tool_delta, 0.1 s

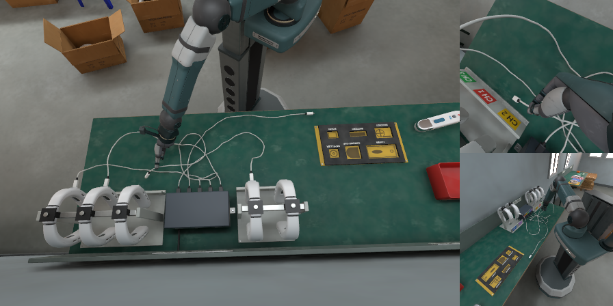R -325 908 270, -29 47 -84, -21 82 53, 0, tips 15 40 125, 17 49 125, 6 45 63. Base. Camera 989, -3 94 33, 100 3 0

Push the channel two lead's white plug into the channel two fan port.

R501519477499502501500t502519492i503484492m500500500
